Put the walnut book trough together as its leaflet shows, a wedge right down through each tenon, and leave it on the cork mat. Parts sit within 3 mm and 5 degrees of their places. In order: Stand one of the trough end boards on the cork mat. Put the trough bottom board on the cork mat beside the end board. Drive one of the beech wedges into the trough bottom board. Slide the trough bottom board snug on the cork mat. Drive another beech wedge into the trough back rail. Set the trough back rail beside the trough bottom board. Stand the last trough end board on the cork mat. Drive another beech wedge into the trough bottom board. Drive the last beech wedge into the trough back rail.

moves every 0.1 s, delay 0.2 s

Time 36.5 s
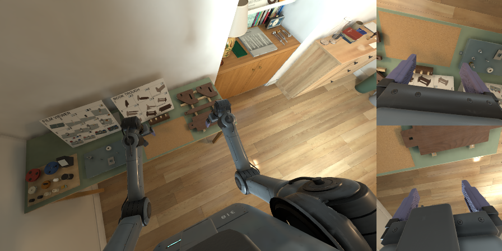C569 R544695333500600500592500540094e567649245 L435688305500600500408500460094e451644216

hold
B505500500
B518501500
B531502500
B534502500
B523502500
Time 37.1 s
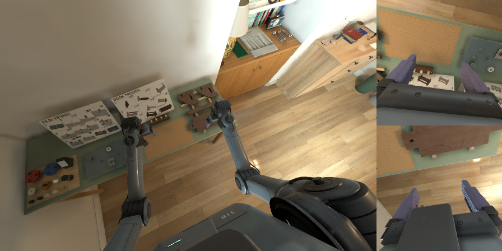C569 R544696332500600500592500540094e568649244 L435688305500600500408500460094e451644215

hold
hold
hold
hold
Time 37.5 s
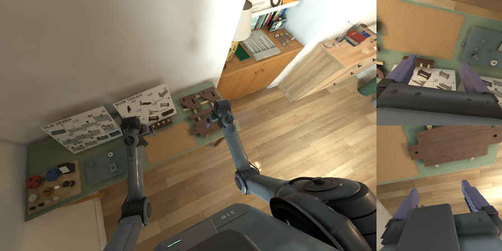C569 R543695332500600500592500540094e567649246 L435688305500600500408500460094e451644217

hold
hold
hold
hold
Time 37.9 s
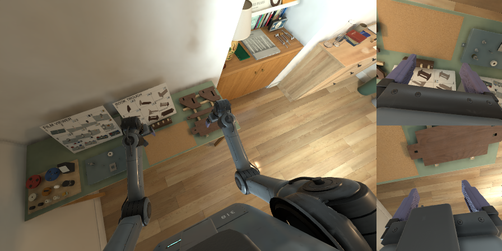C569 R544695333500600500592500540094e567649245 L435688305500600500408500460094e451644216

R499499502
R495497508503500500500
R487492519507499499500
R480487529510498499500
R471481540513497500500
R464475547517497500500
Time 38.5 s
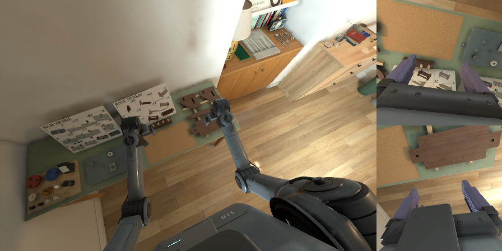C569 R541694337501600505592497540094e567648248 L435688305500600500408500460094e451644216

R456469551520497501500
R451464552521495503500e503487539
R447460551522494505500e504483543
R446459547522493507500e506479544
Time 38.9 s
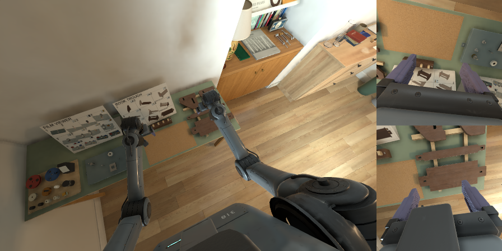C569 R525683356500596529590487542094e568645262 L435688305500600500408500460094e451644216

R446460542520492508500e507474545
R451464536517492509500e509470545
R459470531514492509500e511466543
R471478526510492508500e513463540
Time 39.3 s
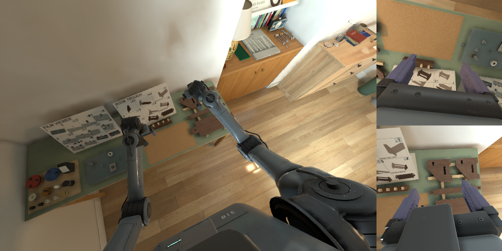C569 R502666377488581557587481546094e570636282 L435688305500600500408500460094e451644216

R484485523505493507500e514461537
R499491522501495506500e516460533
R512496521497498505500e517459528
R525500521494500504500e517460523
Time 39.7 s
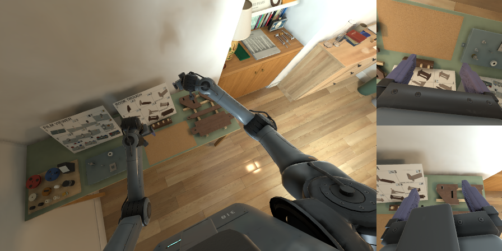C569 R488655389473569567584483552094e575620300 L435688305500600500408500460094e451644216

R534501520493503503500e517463518
R540501518492505502500e516466514
R541500516492507501500e514470511
R540499513492508501500e512474508
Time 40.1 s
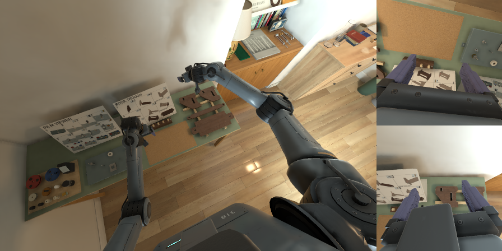C569 R500655400469572562585492551094e584599312 L435688305500600500408500460094e451644216

R535499509493507501500e510480505
R529498507495506501500e509484503
R520499505496504500500e505490502
R510499503e501495501
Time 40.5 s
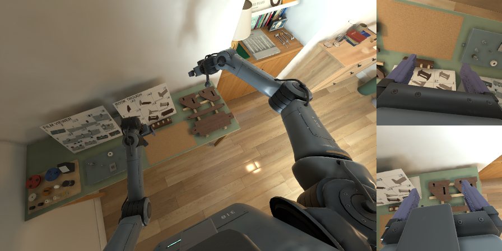C569 R517654405474578557591499542094e589590314 L435688305500600500408500460094e451644216

R502500500
hold
hold
hold
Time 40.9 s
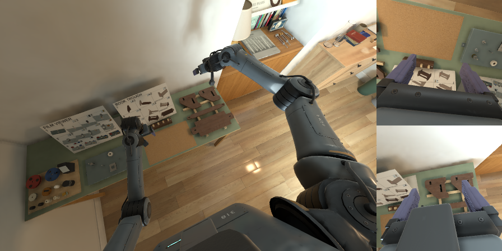C569 R521654406476580555592500540094e590589314 L435688305500600500408500460094e451644216

hold
L500497502501500501500
L499491507502500503500
L499485512503501504500
L499478516505501506500
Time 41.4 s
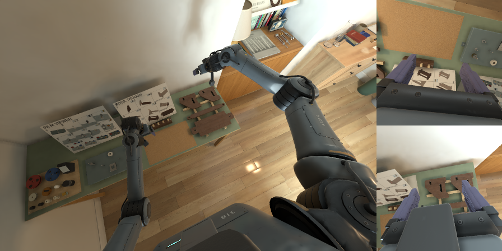C569 R521654406476580555592500540094e590588314 L435687306499600501408499460094e450644216

L500472519507501508500
R500500500 L501466523509501510500
L504462525511502511500
L507458525512503512500
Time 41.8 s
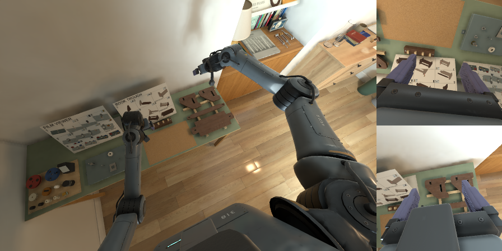C569 R521654406476580555592500540094e590589314 L435677313488599510408493461094e446642219

L511455524513504513500e479490513
L515455524514507514500
L520457525515513515500
L524460526515520517500
